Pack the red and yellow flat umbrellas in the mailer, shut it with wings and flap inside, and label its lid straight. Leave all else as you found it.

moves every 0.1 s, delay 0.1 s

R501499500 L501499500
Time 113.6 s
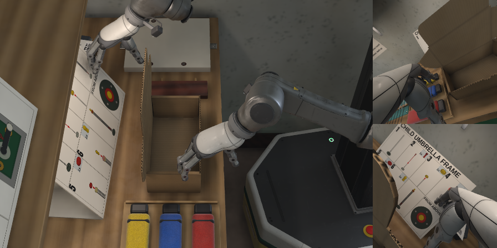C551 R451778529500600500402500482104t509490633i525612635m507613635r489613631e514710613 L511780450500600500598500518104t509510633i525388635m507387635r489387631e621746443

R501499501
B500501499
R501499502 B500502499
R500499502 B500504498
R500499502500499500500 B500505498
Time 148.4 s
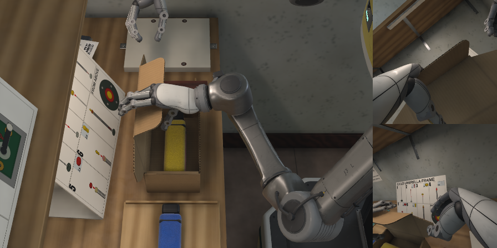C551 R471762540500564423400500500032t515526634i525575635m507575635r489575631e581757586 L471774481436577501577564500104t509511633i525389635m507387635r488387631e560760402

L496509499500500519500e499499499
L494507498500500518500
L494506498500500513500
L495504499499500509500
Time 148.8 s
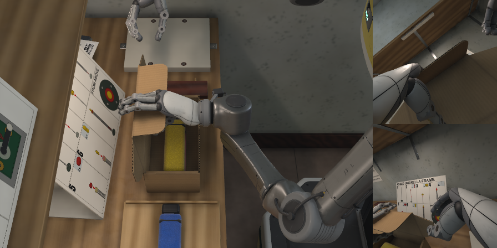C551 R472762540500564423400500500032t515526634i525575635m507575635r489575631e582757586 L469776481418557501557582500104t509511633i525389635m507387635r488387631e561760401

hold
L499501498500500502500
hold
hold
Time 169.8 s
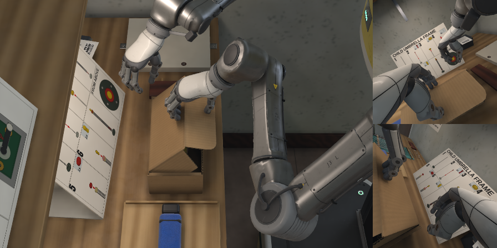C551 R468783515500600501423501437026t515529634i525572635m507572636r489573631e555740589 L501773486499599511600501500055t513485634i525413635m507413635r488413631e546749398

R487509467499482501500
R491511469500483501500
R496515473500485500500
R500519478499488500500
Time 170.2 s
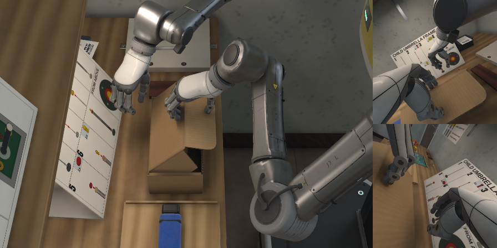C551 R463790500500600501444501417026t515529634i525572635m507572636r489573631e542736579 L501773486499599511600501500055t513485634i525413635m507413635r488413631e546749398

R503521481499489500500
R505520483500490500500
R504514488500493501500
R503509492499496501500
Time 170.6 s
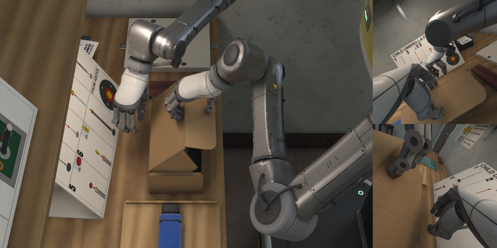C551 R464798493500600501456501410026t515529634i525572635m507572636r489573631e540737573 L501773486499599511600501500055t513485634i525413635m507413635r488413631e546749398

hold
hold
hold
hold
R503500500 L501499499500500501500
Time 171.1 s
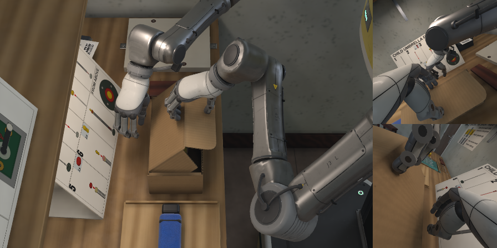C551 R464799493500600500457500410026t515529634i525572635m507572636r489573631e540737572 L501773486499599511600501500055t513485634i525413635m507413635r488413631e546749398

R505500499 L502500499500500502500
R508501499 L503500499500500502500t500500501
R509502499 L504501499500500502500
R508502499 L503502500500500504500
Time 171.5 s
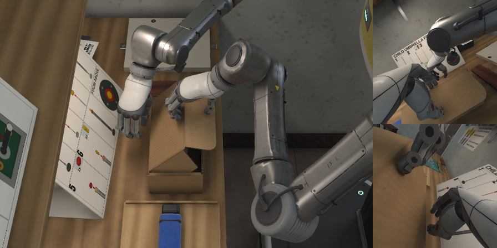C551 R467800492500600500457500410026t515529634i525572635m507572636r489573631e541738573 L501773486497599511600503500055t513484634i525413635m507413635r488413631e546749397

R506501499500499500500 L502504500500500507500t500501500
L501508500500500511500
L500511500501500513500
R502500500 L498512500501500511500
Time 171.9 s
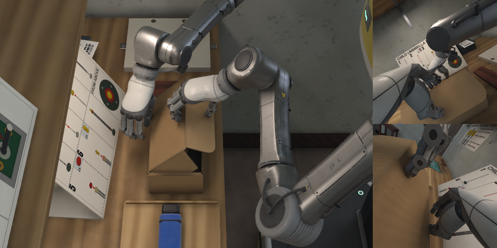C551 R468800492500600500458500409026t515529634i525572635m507572636r489573631e542739574 L501776486483598511598517500057t513486635i525413635m507413635r488413631e550751396

L496513499500500508500t500499499e503501495
L492513499500500503500
Rt500499500 L489512499500500498500
L489511500500500494500t501497500
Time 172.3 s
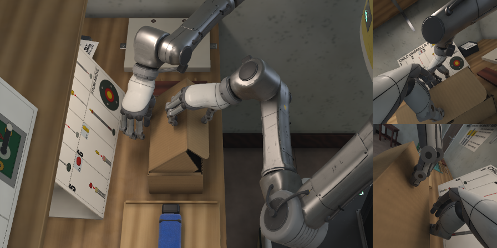C551 R468800492500600500458500409026t515530634i525572635m507572636r489573631e542739574 L498781486478597511597522500059t512488634i525413635m507413635r488413631e551751395

L489511500500500492500t501494500i500502500m500501500r500502500
L493512499501500496500t501490500i500504500m500502500r500505500
Rt500498501 L498513499500500502500t501489500m500503500r500502500
L504515499500500508500t501489500
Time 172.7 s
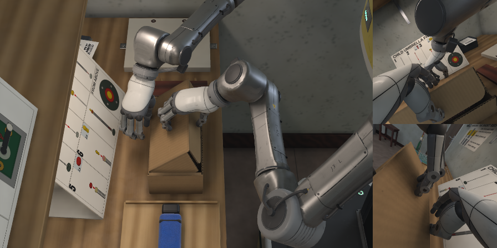C551 R468800492500600500458500409026t515530634i525572635m507572636r489573631e542739574 L495785486483598510598517500059t512489634i525415635m507412635r488415631e550751395

L507516499500500512500t501490500i500501500e512508496
Rt500498500 L508514499500500510500t501491499r500501500e510506497
L506511499500500506500t501492499e507504498
Li499502500
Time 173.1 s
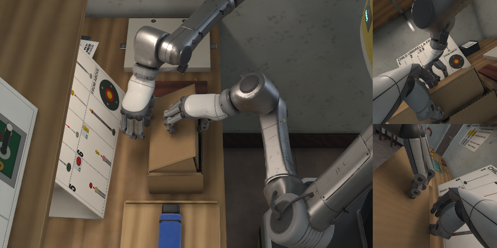C551 R468800492500600500458500409026t515529635i525572635m507572636r489573631e542739574 L497789486469595510595531499057t513487634i525415635m507411635r488414631e554754394

L501504499501500500500t500493500
Lt500494500
Li500502500r500501500
Lt500495500i500501500m500503500
L501503500500499496500t500498500m500501500
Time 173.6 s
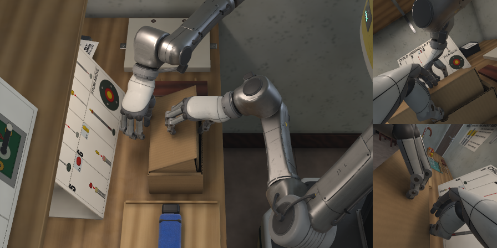C551 R468800492500600500458500409026t515529634i525572635m507572636r489573631e542739574 L497790486467594511594533500058t512487634i525415635m507411635r489414631e555754394

Rt500498500 L502504501500499494500t500499500i500499500m500499500r500499500
L502504502500499490500t500499500
L503504503500500487500t500499500i500499500m500499500r500499500
L503504503500500485500i500498500r500499500
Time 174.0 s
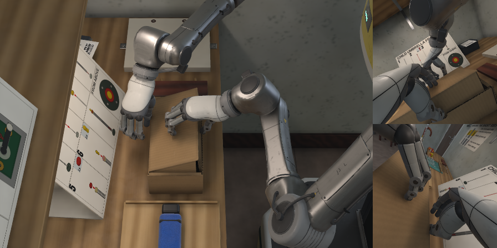C551 R468800492500600500458500409027t515529634i525572635m507572636r489573631e542739574 L498790486474596510596526501061t512489634i525414635m507409635r488413631e555754395

R502498500 L503504502500500485500t500503500i500496500m500498500r500497500e491495505
R500491500 L503504501500500485500e491494504
R498484500 L502504500500500486500e492495503
R496477500t500501500 L501504500501500489500
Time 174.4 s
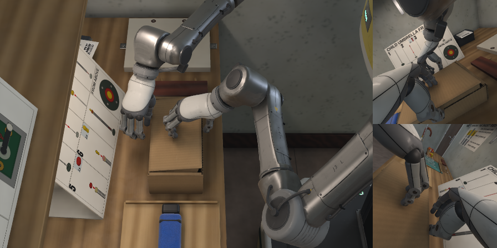C551 R468798492500600500458500409028t515528634i525572635m507572636r489573631e541737574 L500792487497599510600503501068t512491634i525410635m507404635r488410631e551752397

R495473500 L501504500500500493500m501502501
R495474505499503501500 L501502500500500496500m501503501
R497480511498506502500
R498486518497509503500 Lm500504502
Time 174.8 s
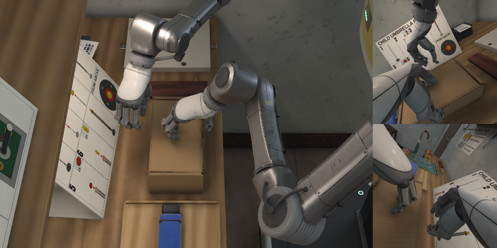C551 R466788494499600499455498411027t515529634i525572635m507572636r489573631e541735578 L500793487505599511600495501069t512492634i525410635m507404635r488410631e550752398

R499490522496511504500
R500492524496513505500 Lm500505502
R500493525496513505500
R500493525495513505500 Lm501505501
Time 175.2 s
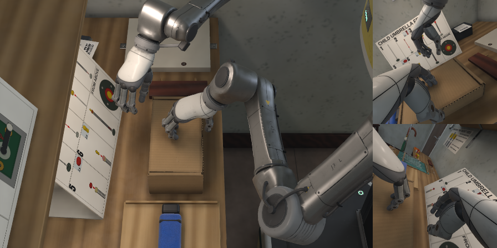C551 R465784503492599494441490420027t515529634i525572635m507572636r489573631e550738586 L500793487505599510600495501068t512492634i525410635m507404636r488410631e550752398

R500493525495513505500
R500494525496513505500 Lm501506500
R499494524496513505500
R499494524496513506500 Lm500506500
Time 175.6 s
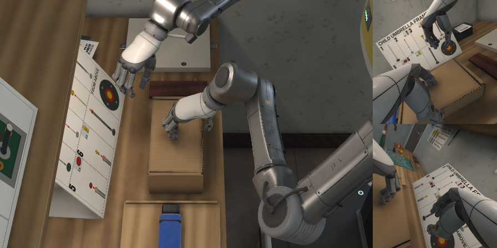C551 R464781514483598489428480433027t515529634i525572635m507572636r489573631e561744590 L500793487505599510600495501068t512492634i525410635m508405636r488410631e550752398

R500493523496513506500
R500493523496514505500
R500493523496514505500
R500494523496513505500
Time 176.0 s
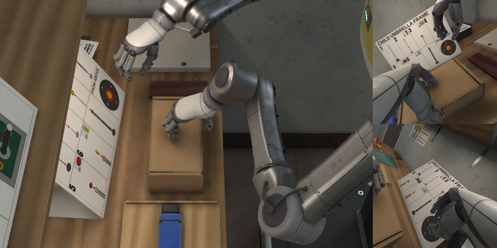C551 R463778523475596487419472448027t515529634i525572635m507572636r489573631e569748590 L500793487505599511600495501067t512492634i525410635m507406635r488410631e550752398

R500494522496512505500
R500495517497509504500
R501497511498506503500
hold
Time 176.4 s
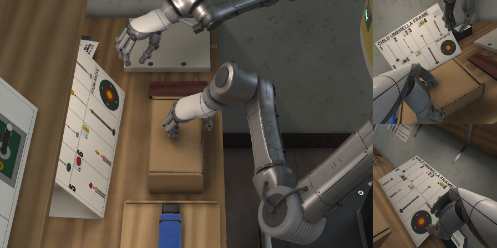C551 R462776532466593486414464465027t515529634i525572635m507572636r489573631e577754589 L500793487505599511600495501067t512492634i525410635m507406635r488410631e550752398

R501500500
R500499500501501500500
Lm499504501
hold
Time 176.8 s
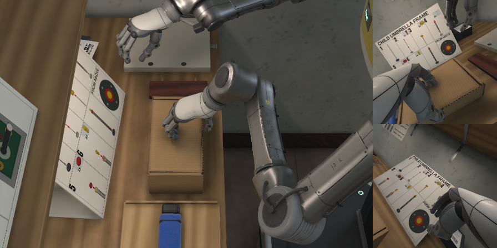C551 R462775534465593487413462468027t515529634i525572635m507572636r489573631e579755587 L500793487505599511600495501067t512492634i525410635m507407635r488410631e550752398

Rt500499500i500502501m500502500r500502500 L502502499t500499500i500502500r500502500
R498499502501502501500t500498500i500503501m500503500r500503500 L502498499t501495500i500506500m499506500r500505500
R494500506501505503500i500502500 L501491499t501492500i500509500m500509500r500508500
R489500512502509506500 L500481498500501499500t502490500i500510500m500510500r500510500
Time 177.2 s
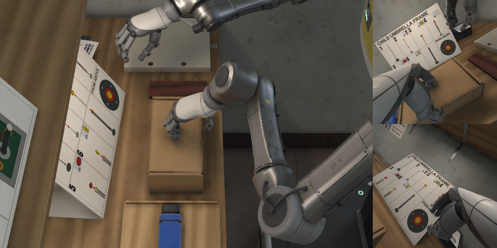C551 R461775535463592489413462469030t515527634i525574636m507574636r489575631e579755587 L500792487506599510600494501060t512489634i525414635m506411636r488413631e550752398

R485500516504513508500 L499476497500504500500t502489500i500510500m500510500r500511500
R482500519505515509500 L495481494500508500500t502490500i500510500m500511500r500511500
R481500519505515510500 L492489492499513500500t502490500i500504500m500511500r500505500e486483483
R481501519505516510500 L490494490499516500500t501491500i500505500m500506500r500505500
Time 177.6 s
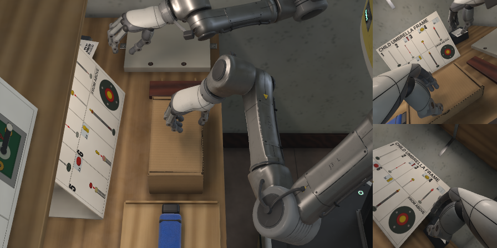C551 R452775544451587503414452485032t515527634i525575635m507575636r489576631e580763573 L498784485507599509599494489032t514474634i525427635m507426636r488427631e545747394

R481501519506516510500 L489497489499518500500t501497500m500504500
R481501520506516510500e492508459 L489498489499518500500t501497500i500503500
R481501520505516510500e489503468 L489498489499518500500t500497499m500503499
R481501520505515510500e485500476 L489499490499519499500t500499500m500501500
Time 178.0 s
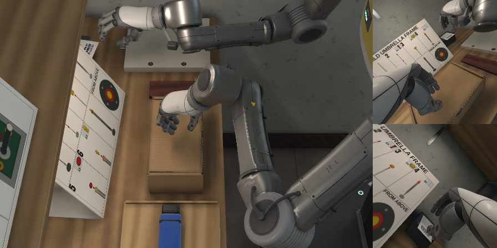C551 R443776554442579521419441501032t515527634i525575635m507575636r489576631e578767557 L493783481509599504593493463022t515469634i525430635m507430635r488430631e541738385

R481502519505515510500e482497483 L489499490499519499500t500499500i500501500m500501500
R482505517505514509500e480494490 L489499489499518500500t500495499i500503499m500501499
R484509514504511507500e480492500 L489498489500518500500t500499500i500501500m500500499
R490517509503507505500e484492510 L489498490500519500500t500501500i500499500m500499500
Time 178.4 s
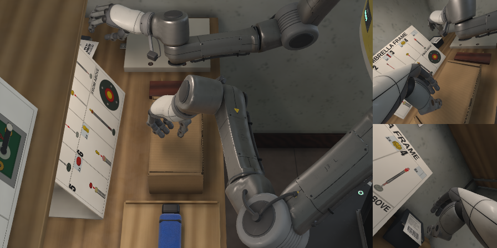C551 R435778562439570538429431512032t515527634i525575635m507575636r489576631e570765553 L488783476510599500579492439017t516466633i525432635m506432634r488430631e536729378

R495523506 L489498490499519500500
R498520503500501501500 L490498490499518500500
R499515501 L490498489499518499500
R500507500 L489498490499518499500
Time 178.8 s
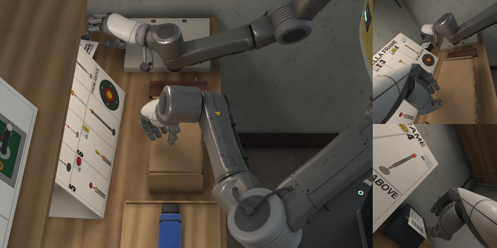C551 R433786563439568541431429514032t515527634i525575635m507575636r489576631e568763556 L484783473510599496562490422021t516468634i525431635m506431635r488430631e533721375

L489498489499518500500
R501499500 L489498490499518500500
L490498490499519500500
L490498490499519500500
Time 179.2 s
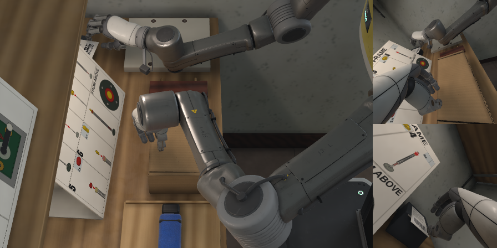C551 R433788564439568541431429514032t515527634i525575635m507575636r489576631e567763556 L479783468509599491538489408021t516468634i525431635m506431635r488430631e527711375

L490498489499518500500
L490498490498518500500e488485512
L490498491498517500500e489488513
L493498493499513499500
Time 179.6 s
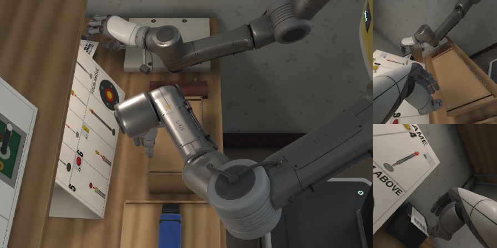C551 R433788564439568541430429514032t515527634i525575635m507575636r489576631e567763556 L474783463505599487509487401021t516468634i525431635m506431635r488430631e522702378

L496498495500509499500
L498498498500505500500
L500499499
hold
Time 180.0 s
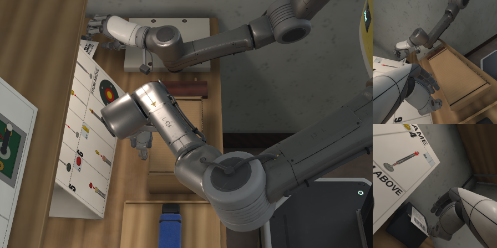C551 R433788564439568540430429514032t515527634i525575635m507575636r489576631e567763556 L472782462505599487500487401021t516468634i525431635m506431635r488430631e521702380

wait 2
R501502500
R500507500
R499512501
R498515502
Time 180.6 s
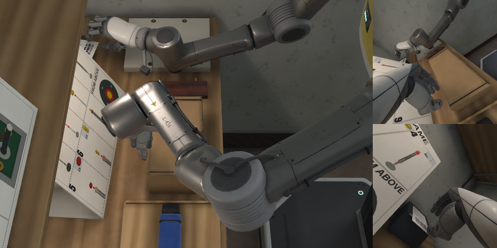C551 R433790564439568541431429514032t515527634i525575635m507575636r489576631e566762557 L472782462505599487500487401021t516468634i525431635m506431635r488430631e521702380

R495514503500501500500
R492511503
R490507502500500500500
R490504502
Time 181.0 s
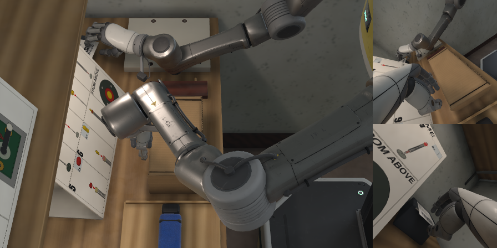C551 R430796565439568541431429514032t515527634i525575635m507575636r489576631e562760557 L472782462505599487500487401021t516468634i525431635m506431635r488430631e521702380

R492502502
R495501502
hold
hold
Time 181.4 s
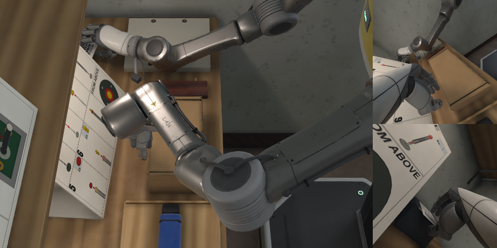C551 R426798566439568541431429514032t515527634i525575635m507575636r489576631e557757558 L472782462505599487500487401021t516468634i525431635m506431635r488430631e521702380

hold
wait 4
R502498500t501504500i500497500m500496500r500497500
Rt501506500i500495500m500494500r500495500
Rm500494500
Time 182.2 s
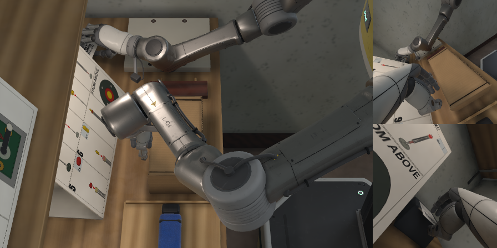C551 R426797566439568541431429514030t515528634i525574635m507574636r489575631e557757558 L472782462505599487500487401021t516468634i525431635m506431635r488430631e521702380

Rt501504500i500495500m500494500r500495500
Rt501504500i500495500m500494500r500495500
Rt501504500i500495500m500494500r500495500
Rt501504500i500495500m500494500r500495500
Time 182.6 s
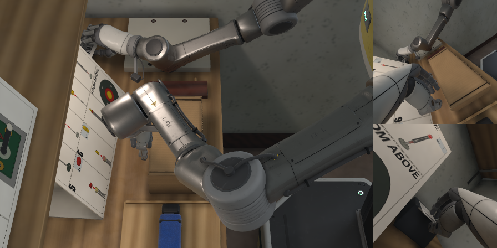C551 R427797566439568541431429514016t516534634i525567635m507566636r489568631e557757558 L472782462505599487500487401021t516468634i525431635m506431635r488430631e521702380

Rt501504500i500495500m500494500r500495500
Rt501504500i500495500m500494499r500495500
Rt501504500i500495500m500495499r500495500
Rt501505500i500498500m500499499r500495500
